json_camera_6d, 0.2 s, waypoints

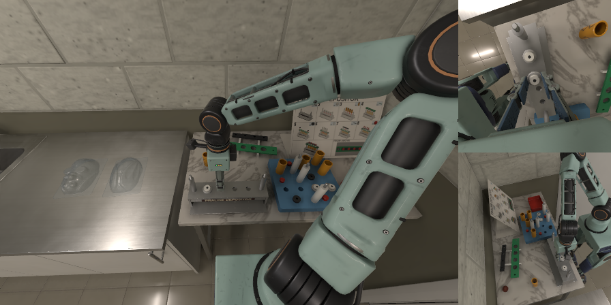R -31 102 600, -1 67 74, -4 -74 67, 34. Base. Camera 648, 0 -68 -74
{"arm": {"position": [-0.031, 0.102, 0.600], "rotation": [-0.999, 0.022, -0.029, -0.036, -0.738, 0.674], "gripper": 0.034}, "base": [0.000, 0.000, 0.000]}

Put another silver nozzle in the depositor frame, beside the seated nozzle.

{"arm": {"position": [-0.030, 0.102, 0.600], "rotation": [-0.999, 0.023, -0.024, -0.033, -0.739, 0.673], "gripper": 0.027}, "base": [0.000, 0.000, 0.000]}
